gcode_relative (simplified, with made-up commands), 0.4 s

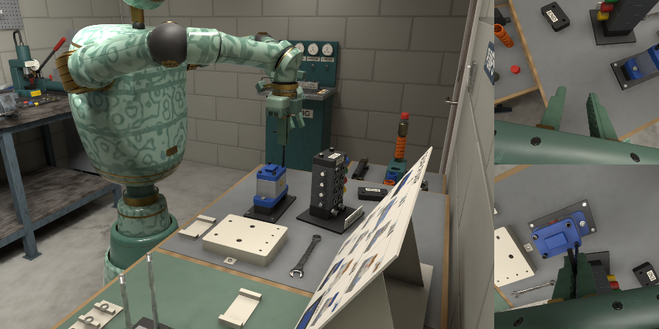R 554 -44 192, 1 0 -100, 14 99 0, 5. L 516 173 176, 48 -32 -82, -54 -84 0, 30. Base. Camera 908 -1000 506, -41 84 -35, 90 43 0

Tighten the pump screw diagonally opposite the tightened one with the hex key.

T1 G91 G1 X1.1 Y1.1 Z1.4 A0.5 B0.1 C-42.0 S0.0
